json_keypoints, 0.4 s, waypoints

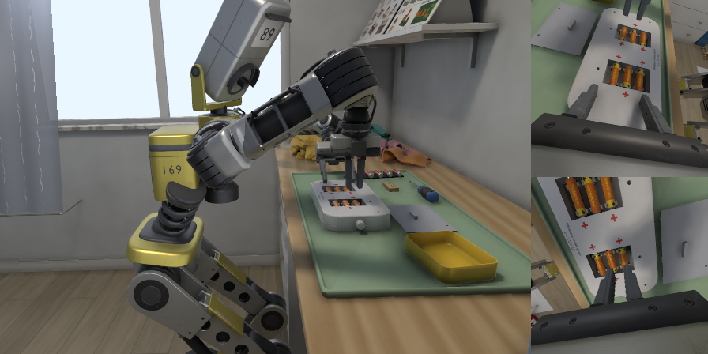R 369 -60 99, 1 0 -100, 100 -1 1, 16. L 366 112 63, 0 -76 -65, -100 0 0, 70. Base. Camera 136 -999 383, 1 96 -27, 100 -2 -2
{"right": {"points": [367.6, -59.9, 218.7, 350.6, -59.7, 98.6, 386.7, -60.2, 98.9]}, "left": {"points": [366.6, 202.8, 141.7, 321.5, 112.1, 63.3, 411.1, 111.8, 63.4]}, "base": [0.0, 0.0, 0.000]}

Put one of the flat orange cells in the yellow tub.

{"right": {"points": [354.5, -57.8, 206.6, 336.3, -57.4, 86.7, 372.3, -57.9, 86.6]}, "left": {"points": [366.6, 201.3, 134.5, 321.3, 112.1, 54.4, 411.0, 111.6, 54.6]}, "base": [-0.2, 0.0, 0.000]}
